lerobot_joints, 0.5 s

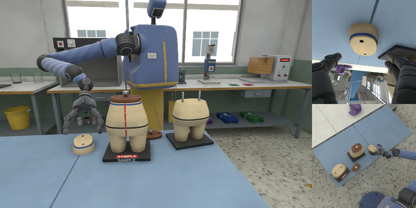R joints 133 108 -147 133 -39 -42 12, 596 -563 79, 71 -12 -69, 13 99 -3, 127, tips 0 -76 176, 15 74 178, -15 74 178. Torso joints 680. Base. Camera 1450 -513 445, -90 34 -29, 35 94 0
{"j1.pos": 132.7, "j2.pos": 107.6, "j3.pos": -146.9, "j4.pos": 133.1, "j5.pos": -39.1, "j6.pos": -42.3, "j7.pos": 11.6, "grip.pos": 83, "thumb_x.pos": 0.0, "thumb_y.pos": -75.6, "thumb_z.pos": 176.2, "index_x.pos": 15.2, "index_y.pos": 74.0, "index_z.pos": 178.0, "middle_x.pos": -15.2, "middle_y.pos": 74.0, "middle_z.pos": 177.6, "t1.pos": 680.3, "forward.pos": 0.0, "left.pos": 0.0, "turn_left.pos": 0.0}

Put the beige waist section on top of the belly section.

{"j1.pos": 132.7, "j2.pos": 107.2, "j3.pos": -146.9, "j4.pos": 133.0, "j5.pos": -39.2, "j6.pos": -42.2, "j7.pos": 11.9, "grip.pos": 83, "thumb_x.pos": 0.0, "thumb_y.pos": -75.6, "thumb_z.pos": 176.1, "index_x.pos": 15.2, "index_y.pos": 73.7, "index_z.pos": 177.6, "middle_x.pos": -15.2, "middle_y.pos": 74.1, "middle_z.pos": 177.6, "t1.pos": 680.3, "forward.pos": 0.0, "left.pos": 0.0, "turn_left.pos": 0.0}
